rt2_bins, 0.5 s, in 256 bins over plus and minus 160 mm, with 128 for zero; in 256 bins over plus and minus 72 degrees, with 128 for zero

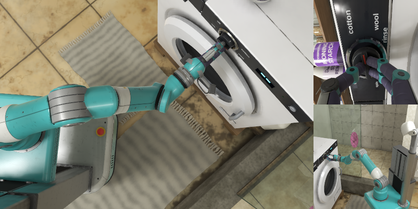R 339 -601 928, 71 -71 1, 2 1 -100, 2, tips 0 -7 121, 10 7 122, -10 10 123. Camera 72 -439 1779, 10 1 -99, 7 -100 0

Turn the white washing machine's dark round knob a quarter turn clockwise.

0 125 131 128 132 124 128 255 128 109 142 128 143 137 128 145 138
